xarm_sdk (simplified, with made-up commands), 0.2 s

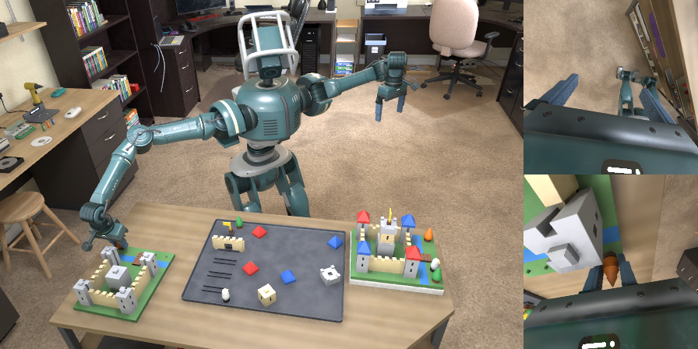R 125 -719 43, -21 23 -95, -74 -67 0, 26. L 358 342 315, 0 0 -100, 0 -100 0, 110. Base. Camera 1262 -794 1006, -71 42 -57, 54 84 -5
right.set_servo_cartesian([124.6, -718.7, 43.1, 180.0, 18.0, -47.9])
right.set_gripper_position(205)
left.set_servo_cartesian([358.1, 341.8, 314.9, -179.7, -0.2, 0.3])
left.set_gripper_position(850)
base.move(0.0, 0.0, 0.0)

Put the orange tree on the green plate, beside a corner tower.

right.set_servo_cartesian([123.7, -719.4, 40.2, 180.0, 18.0, -47.5])
right.set_gripper_position(125)
left.set_servo_cartesian([358.0, 341.7, 315.2, -179.7, -0.2, 0.3])
base.move(-0.1, 0.1, 0.0)
